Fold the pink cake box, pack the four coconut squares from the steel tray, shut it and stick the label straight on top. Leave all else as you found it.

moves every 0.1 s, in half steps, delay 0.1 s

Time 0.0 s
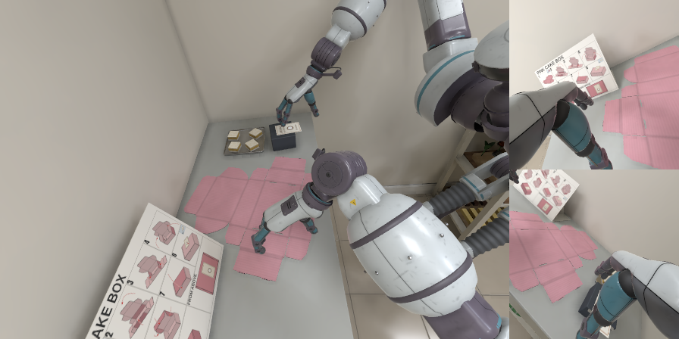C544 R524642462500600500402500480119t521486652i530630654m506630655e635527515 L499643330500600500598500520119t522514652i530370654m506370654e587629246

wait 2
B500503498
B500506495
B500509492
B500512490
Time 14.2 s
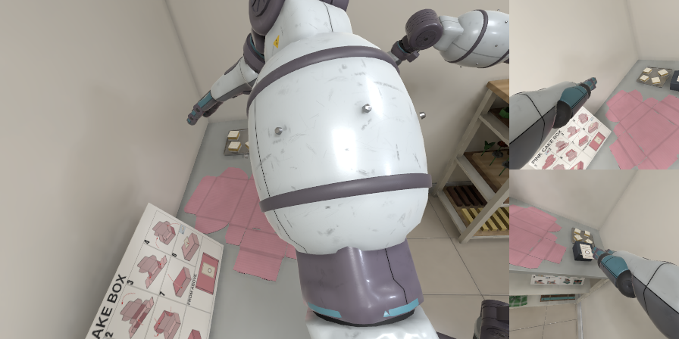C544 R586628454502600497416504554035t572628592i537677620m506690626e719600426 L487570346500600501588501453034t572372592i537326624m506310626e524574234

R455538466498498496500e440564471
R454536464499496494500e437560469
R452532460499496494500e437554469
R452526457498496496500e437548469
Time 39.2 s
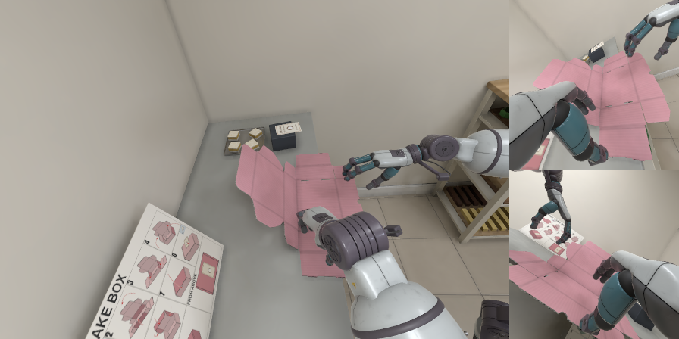C544 R567668393436577501423436499089t522505653i530613654m506616654e732648367 L519656330494600500535502406085t521494653i530389655m506388654e568636206

R513500506500506512500t500499500i500497500m500495500 L517514551499494502500t500495500i500505500m500505500
R508504503500504512500t500503500i500495500m500495500 L511518550499496502500t500496500i500505500m500505500
R508512503500504512500t500503500i500495500m500495500 L502522552t500495500i500505500m500505500
R503518499499504509500t500503500i500496500m500495500e513428613 L497526553t500496500i500505500m500505500
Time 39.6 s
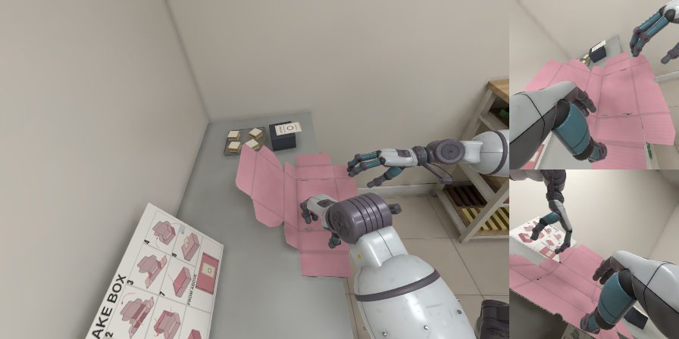C544 R569667395428569505431428503082t521507654i530608655m506610654e737644372 L524659343493600498542501409072t521488653i530396655m506395654e569640217

R504526500498504506500t500503500i500497500m500495500e497412631 L494526553t500496500i500505500m500505500
R506530502498502506500t500506500i500495500m500495500e487420613 L495526552t500494500i500505500m500505500
R509536501501502506500t500503500i500495500m500495500e484452568 L494526551t500496500i500505500m500505500
R506538494t500503500i500495500m500495500e483482530 L495526552t500494500i500505500m500507500
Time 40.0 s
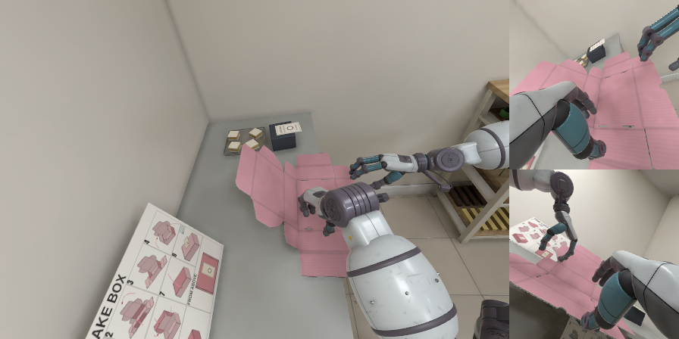C544 R570672395424565507436424506072t521511654i530603655m506604654e738627396 L523665354493600498542501409061t521483653i530402655m506401654e570641227

R503540492501498503500t500503500m500496500e484496514 L495526552t500492500i500505500m500505500
R498534496500498504500e483502508 L493520552t500496500i500505500m500505500
R502542494501500503500t500504500e483506504 L496530550t500497500i500505500m500504500
R492530497501500503500t500505500i500495500m500498500e481510500 L496534543t500497500
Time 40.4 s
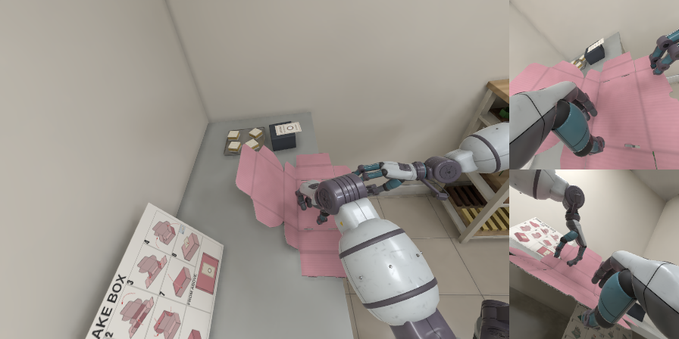C544 R571680394422562507438422506063t521515654i530599655m506599654e734625400 L521670366493600498542501409047t522476653i530408655m506408654e570641238

R476510501t500500499i500499500m500499500e476514496 L492534528t500492499i500505499
R466504502t500502500i500499500m500499500e474518495 L497542512t500499500i500501500m500501500
R466502502t500499500i500502500m500501500e474518495 L498544506t500499500i500501500
R466500502e474518493 L500540504t500502500i500498500
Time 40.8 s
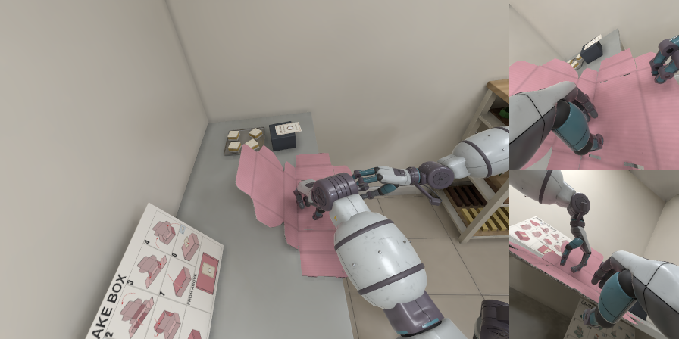C544 R567684394421561507439421505059t521518653i530597655m506598654e729628400 L520678373493600498542501409038t522471653i530413654m506411654e571641244

R465498503e473516494 L500534504i500499500
R473488504499500497500e488514490 L500536500t500499500
R486468503500500493500e512516477
R491454503500502493500e522526459 L500536496t501493500i500502500m500502500
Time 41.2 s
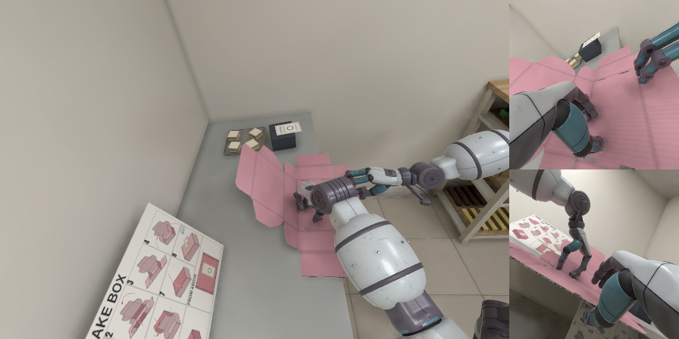C544 R560683394422562507439421505060t522518653i530598655m506599654e724631398 L520682374493600498542501409042t520475653i529413654m506412654e572641245

R489460502500500493500e517542440 Lt502488498i500506499m500503499
R482462498499498494500e506564406 Lt502484498i501508499m500504499
R482464503499498494500t500503500e494584370 Lt502486498i501507499
R478462508499500490500t501505500e470588355 Lt503487498m500501500
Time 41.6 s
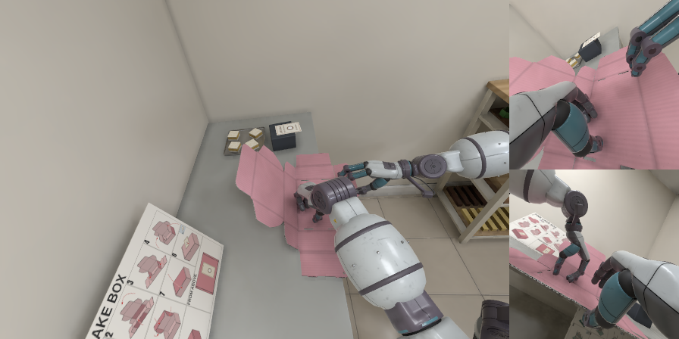C544 R559675394425566506434425506064t520514653i530598655m506599654e727640386 L520682374493600498542501409040t520474653i529413654m506414654e572642245

R471468512498504484500t502507500 Lt503490499i500503500
R457460515500504486500t501508500 Lt503493499i500501500m500499500
R449466512500502486500t500510499 Lt503495500i500500501m500498500
R443474511498502484500 Lt502496500i500499500
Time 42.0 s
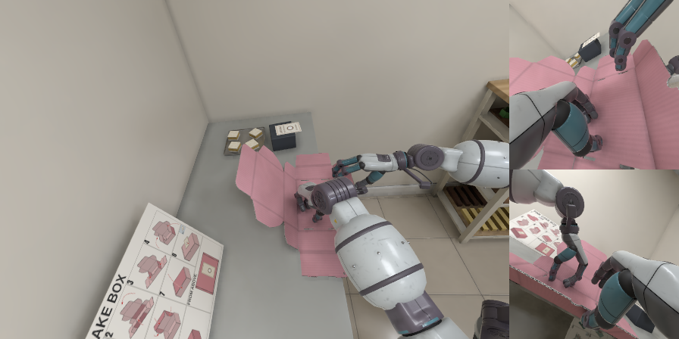C544 R554668395431572506428431506066t522512654i530598655m506599654e718655361 L520682373493600498542501409036t519472652i529415654m506415653e572642245

R440482509498502484500t500511499 Lt502497501m500498501
R436492507500500486500t500511499 Lt502498501i501498501
R436502507499500487500e419508496
R438512508500500488500t500511499e427504496 L499536497502500501500
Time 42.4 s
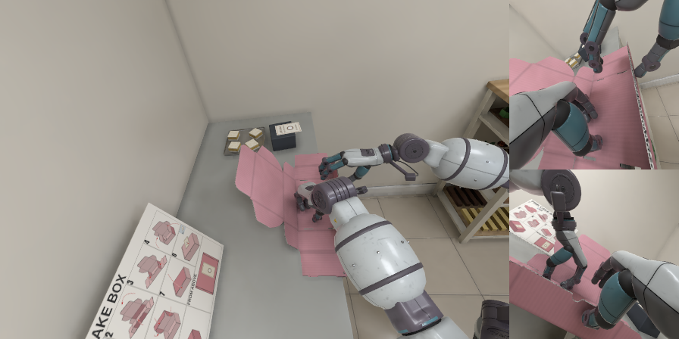C544 R545665396439579505421439507063t522515653i530598655m506599654e701659356 L520682374493600498542501409037t520472652i529415653m506413654e572642245

R447518509500500488500
R482494517500500486500t499509500 Li500497500
R521468530497500482500t499505500i500499500m500499500
R532456549497500482500t499499500m500498500 Lt501499500m500499500
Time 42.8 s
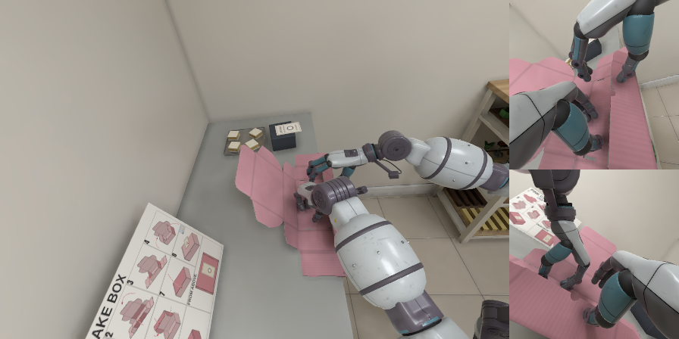C544 R536667398449586504415448508056t522522653i530598655m506599654e689659356 L520682374493600498542501409037t520472653i529415654m506413654e572642245

R523462565497500482500t499497500
R507470581496498481500i500499500e473470575 Lt502500500
R493478596496498481500i500499500m500499500
R483484601496500481500 Lt502497500i501500501m500501500
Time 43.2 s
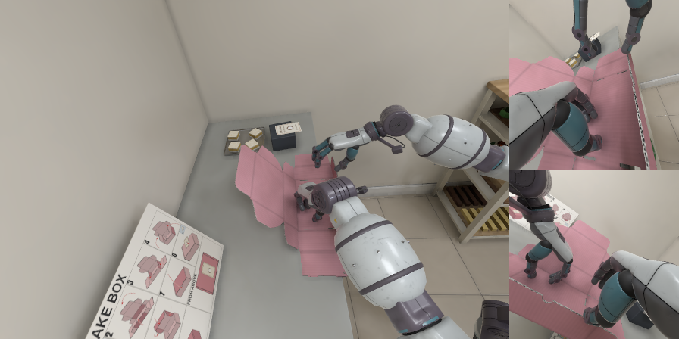C544 R543659410461592502408461509056t521521653i530597655m506597654e686655369 L520682374493600498542501409038t519471652i529415653m506412654e572642245

R475490598494500480500t501506500i500496500m500498500 Lt502494500i501501501m500502500
R458494587494500480500t500500501i500499500m500499500 Lt502492499i500502500m500503499
R442502575496500481500t500503500i500496500m500496500 Lm500501499
R423514560496498483500t500506499i500495499 Lt502495500i501500500
